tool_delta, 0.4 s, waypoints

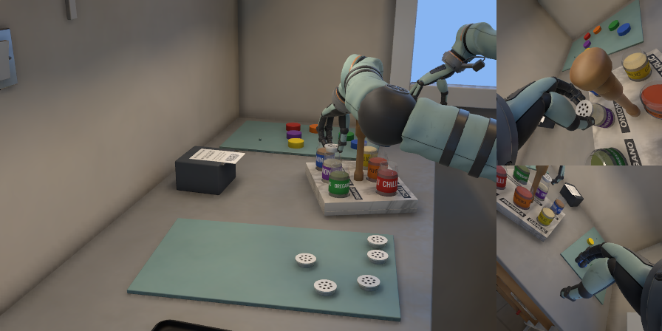R 463 384 1464, 0 100 0, -99 0 15, 54, tips 13 6 105, 20 72 105, 5 73 105. L 189 410 1245, 0 100 1, 49 1 -87, 33, tips 13 -16 105, 20 -62 106, 6 -62 105. Base. Camera 530, 0 35 94, 100 1 0

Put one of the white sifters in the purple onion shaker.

R500500500500500500501t500499500i500500500m500500500 L502501504500500500497t500497500i500501500m500502500 B500500500
